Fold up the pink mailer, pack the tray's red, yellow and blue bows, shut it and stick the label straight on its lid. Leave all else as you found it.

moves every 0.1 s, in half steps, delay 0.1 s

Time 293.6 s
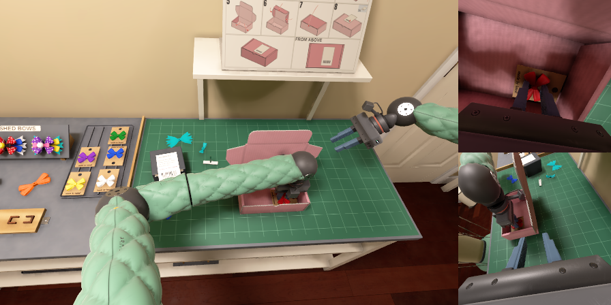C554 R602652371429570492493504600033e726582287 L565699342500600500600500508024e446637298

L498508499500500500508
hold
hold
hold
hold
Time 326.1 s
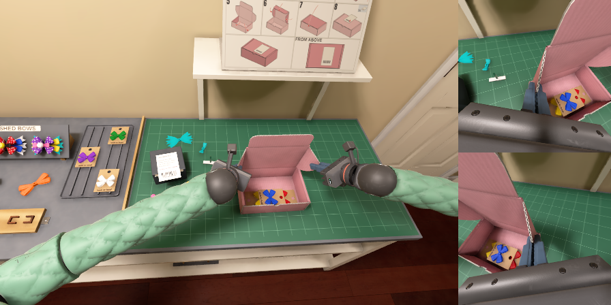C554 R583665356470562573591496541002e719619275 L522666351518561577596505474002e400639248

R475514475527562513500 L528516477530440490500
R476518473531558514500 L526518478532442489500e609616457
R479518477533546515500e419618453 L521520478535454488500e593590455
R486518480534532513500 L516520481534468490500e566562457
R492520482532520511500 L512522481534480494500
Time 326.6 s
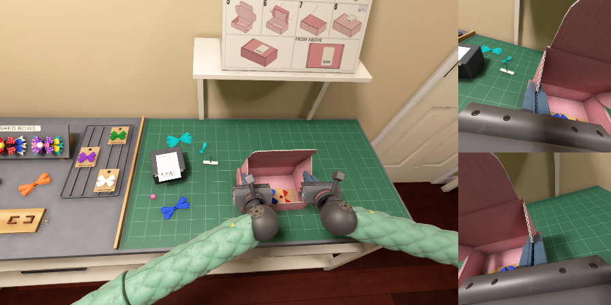C554 R579669351498539592600503501002e700648265 L527670347488539591599497514002e424665236

R494522483534514507500 L508524484534488496500
R497522486533506504500 L503522486532494500500
R499522487529502503500 L501522486530498501500
R500518489526500499500 L501520487525502503500
R501514492522498498500 L499516491520502504500e496498494
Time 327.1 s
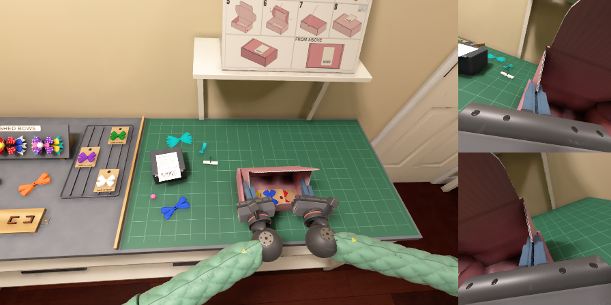C554 R578675347502511599600509497002e696656256 L528675343483510598598492518002e428670227

R500508494514498497500 L500510494512502503500
hold
hold
hold
R498496499500500500513
hold
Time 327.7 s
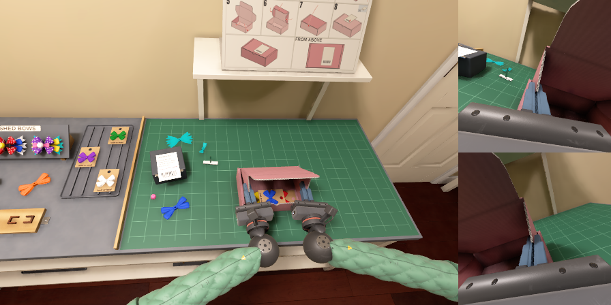C554 R578676347501506600600508499002e697656255 L528676343483506598598492517002e428669227

hold
hold
R500498496
R501496492499498497500
R502496473e509494499
R500492434e514500482
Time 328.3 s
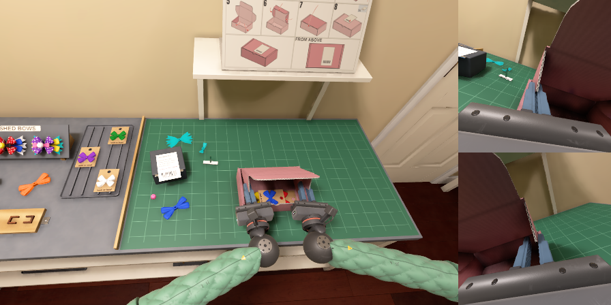C554 R578676346500507600600507499015e698656255 L528676343484506598598492517002e427669227

R506492419497498497511e522496470
R522488449490492494500e540474481 L499500497
R546484488477486489522e565446489
R574480508459478484500e594420474 L500500500500500500500
R581472512450472480510e602402475
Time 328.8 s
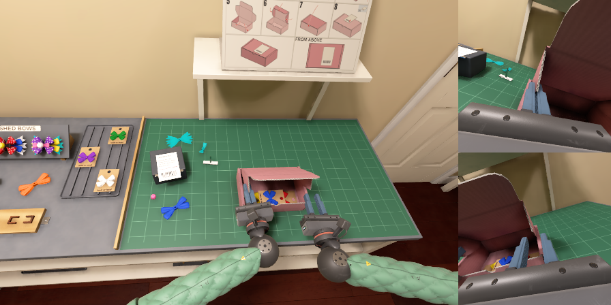C554 R587673335492524597600500508037e712646248 L528676343484506599598492517002e427669227

R561460515450470478500e586392510
R531456521455470478500e558396550
R518456526455470478510e541398570
R509454527455472478500e525408579
R500450528455472478500
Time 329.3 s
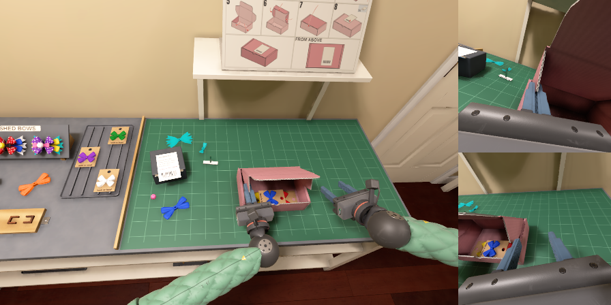C554 R597663341478564574592490537056e727620258 L528676343484506599598492517002e427669227

R497448529456470476507
R490446526455462472500e476466579
R479440522454454469507e450506577
R461436511458442464500e434516592
R447436499465430463500e422496611
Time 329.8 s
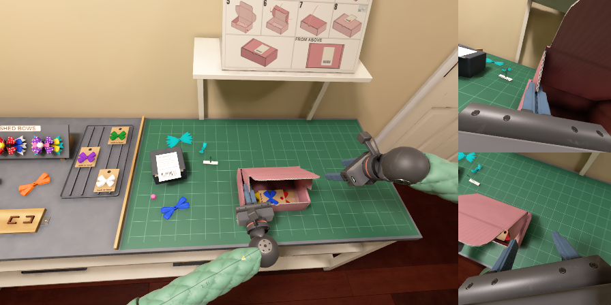C554 R595650347478590538572489568070e720612280 L528676343484506599598492517002e427669227

R431444490473424464500e411480622
R421454488479426466500
R406474487486434469500
R393496488493442474500
R403510490497456481500
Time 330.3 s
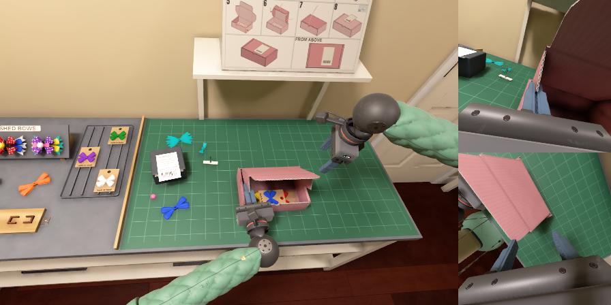C554 R572640345495599509508492599070e694608309 L528676343484506599598492516002e427669227

R428510493501470487500
R460504493502484494500
R484500496501492498500
L501500498
hold
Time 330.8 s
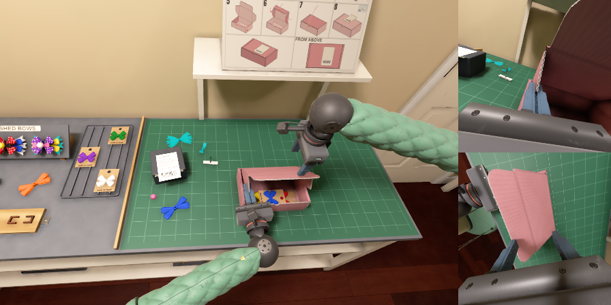C554 R562642344500600508492492599070e683609316 L528676343484506599598492516002e427669227

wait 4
R501498498
hold
hold
R501502498
R501520498
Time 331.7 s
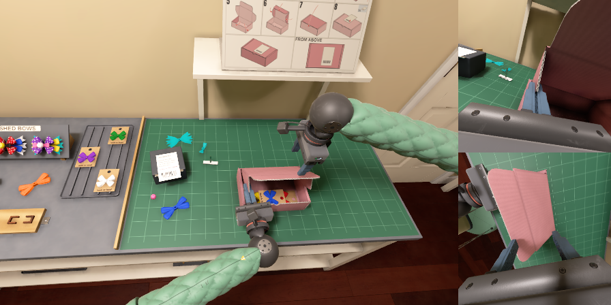C554 R562642345500600508492492599070e683609315 L528676343484506599598492516002e427669227

R503540497500500500506
R503542493
R503536488 L499500497497500501500
R501538486 L494498498497508507500
R501544487502500501492 L490498498496516516500
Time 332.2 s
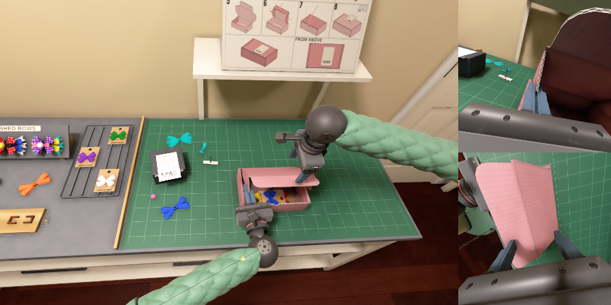C554 R562652343499600507492493599076e684613313 L528677343486505599599495514002e425668227

R500544494 L490498498497512512500
R500542500503500499483
R502536505
R502534507502500501490
R501528509506500500500
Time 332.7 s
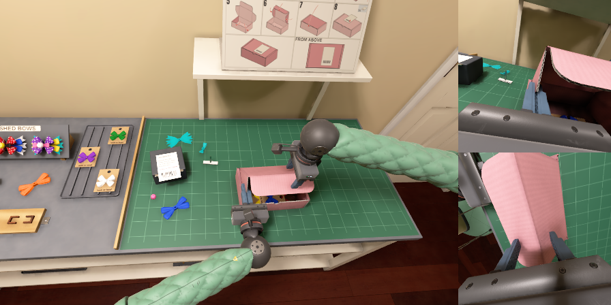C554 R562662343499600508492492599050e684617310 L526677343490504599600501510002e422666227

R499522513513500501488 L502496494497504497500
R499518514525500501500 L501496496
R499518513537500504490
R501514513542502503490
R502510511535502503495
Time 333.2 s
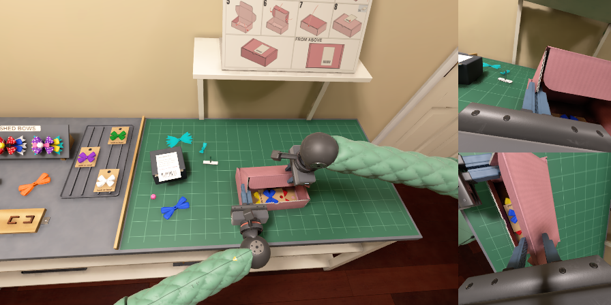C554 R562665346498594535493465593027e687619308 L526677343491505599600501509002e421665227

R501508509521500502500
L503496497499502497513
hold
L501496496
hold
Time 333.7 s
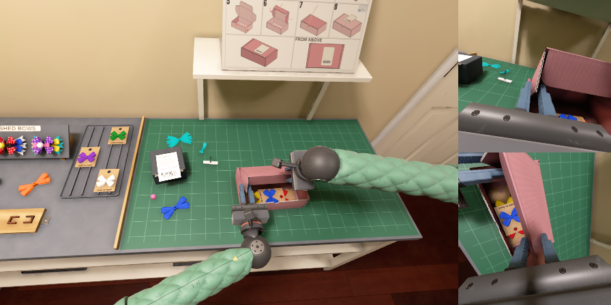C554 R562665347497591540492460591027e687620306 L526677343492506599600500508015e421665227

hold
L500498494
L502496484
L505494455e495500485
R503502499504502501500e499498502 L504488431e488498472
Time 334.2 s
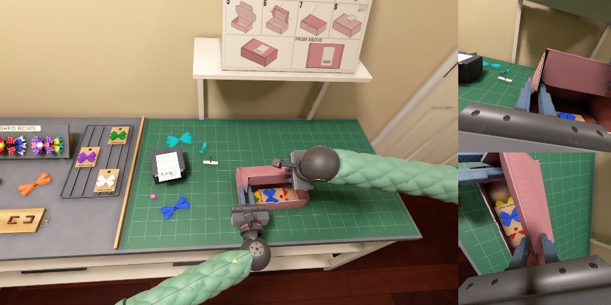C554 R562665347497591540492460591027e687620306 L527676336492506600600500508015e420665225

R502514490519502501500 L488464431e473486470
R504528480536500501500 L472440446499500502509e461474478
R503536475544500502500 L463450473496500516500e458468497
R503538475548500504500 L462474492492502531517e460466510
R502538479547500506500 L449486504487504555500e450450523
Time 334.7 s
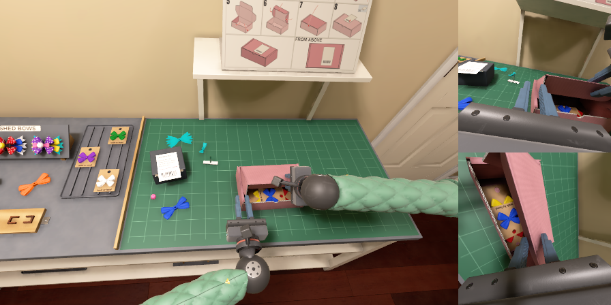C554 R562673343495573569494431572027e690626301 L519667328492509599599516506032e410658220

R501538481537500504515e503544460 L433486506482504574500e436434531
R502528479496500499500e499554454 L425484510477504586500e436426537
R502516473452500496527e492550460 L430488514475504585500e446432539
R503508471435500496500e487524489 L436490522475506585500e457438543
R502506473435500496510 L438492532476506589500e467444547
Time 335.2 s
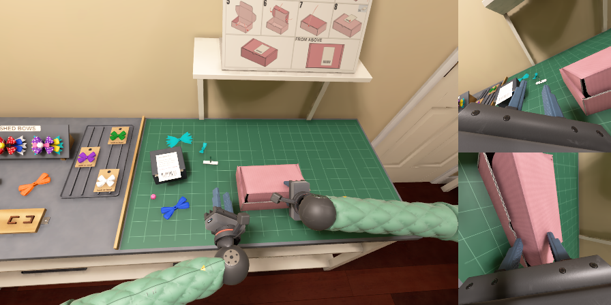C554 R563679337496587550493450586060e689636292 L500664332485522596559580491032e395640229

R502506479443500497500 L437496535477504587500e473448547
R504506484454500497500 L436498533477504581500e474450539
R503512486468500498500 L425500522482504562500e464444514
R504518491481502499500 L412502511488502541500e455438489
R503520493492500499500 L421504499495500517500e459444478
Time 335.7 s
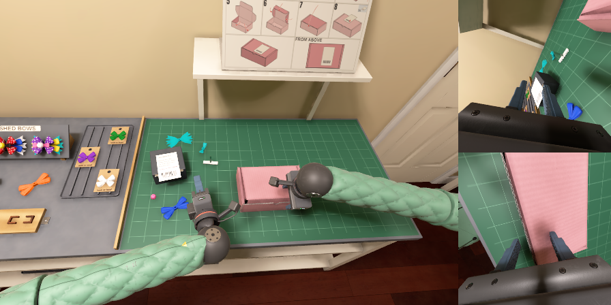C554 R563682334498598522492478597060e686636295 L482665338475526593509597476032e385625233

R502520494 L440504494498500506500
R501518496 L469502497
R503514499 L492500499
R503508499
R503500499500502500492
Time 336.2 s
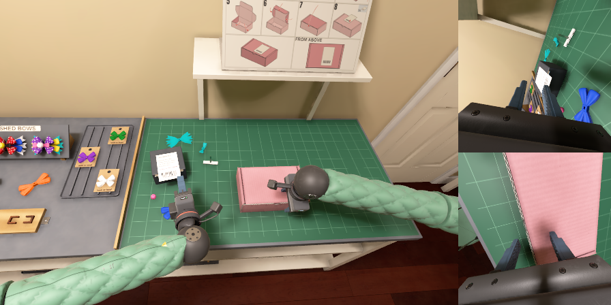C554 R563686333498598521492479597060e686637294 L474666338474526593507597475032e381619230

R502480501
R502458505498500499468
R505432526492500499500
R509418553486500499470
R514418579479500498500
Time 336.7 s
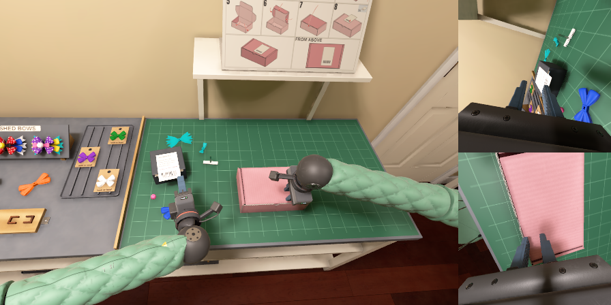C554 R564674339499599516492484598001e685632299 L474666338474526593507597475032e381619230

R516428592477500499500 L501498498
R513444578478500500500
R510458556486500499500
R507478526494500500500
R503490508
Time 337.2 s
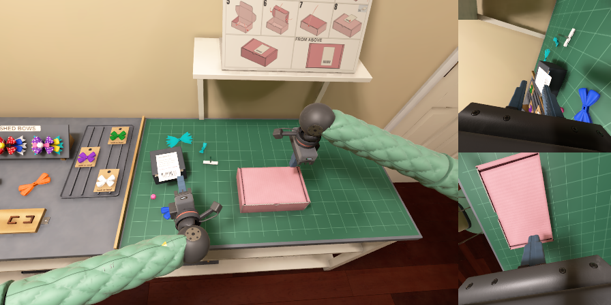C554 R566661357500600500492500600000e681624308 L474666338474526593507597475032e381619230

R503498499500500500500
hold
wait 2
L503496499
R503498499
hold
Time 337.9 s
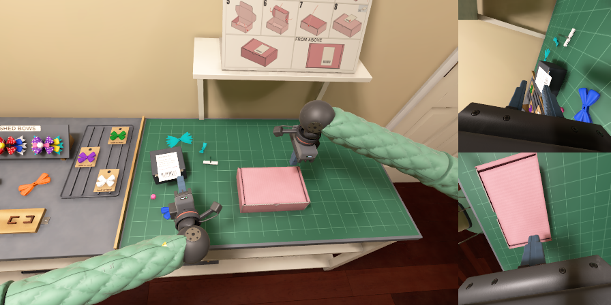C554 R566662357500600500492500600000e681624308 L474666338474526593507597475032e381619230

L503496499
R503498497
hold
L493512502498500499500
L472544511492500499500
L455568523490500498500
L452570535490500498500
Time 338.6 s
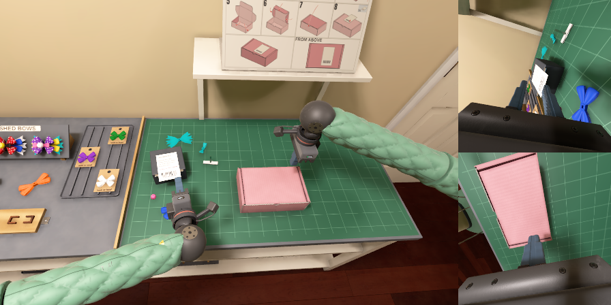C554 R566662357500600500492500600000e681624308 L467676342474531592508595470032e380618229

L462554543493500497497e504500517
L473530547
L481514544498500499492
L490502531
L495494517
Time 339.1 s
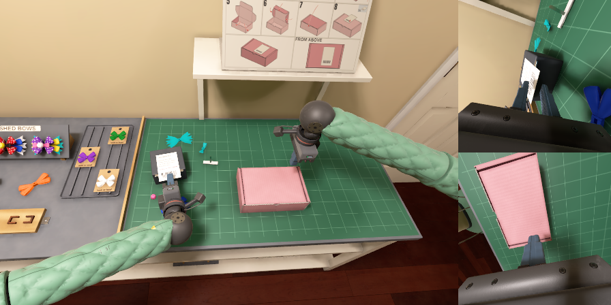C554 R566662357500600500492500600000e681624308 L461683352475534591509594468024e381618232

L500494506
L502496501500500500476
L503494499
L501490498
L501500496
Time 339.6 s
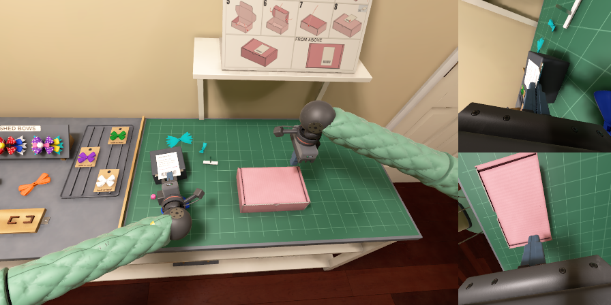C554 R566662357500600500492500600000e681624308 L461681353474533591509595469000e381618232

hold
hold
L502496494502500501500
L503488493507500503500
L505476487517500505500
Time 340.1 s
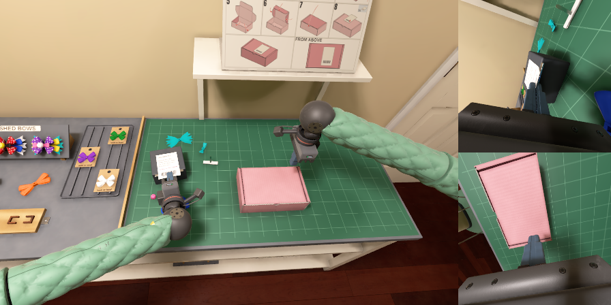C554 R566662357500600500492500600000e681624308 L461680353474530592508595471000e381618232

L506462479527500508500
L506462479527500508500
L505478487517500505500
hold
hold
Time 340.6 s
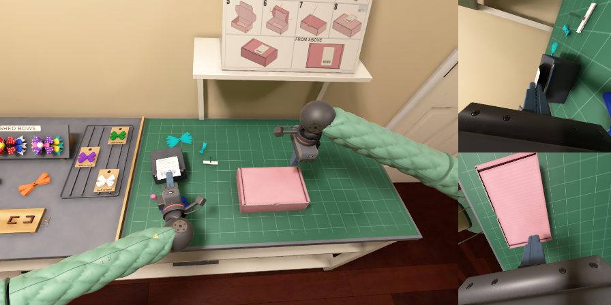C554 R566662357500600500492500600000e681624308 L462674350473513595504599487000e381620229

L503496499
hold
hold
L501494496
hold
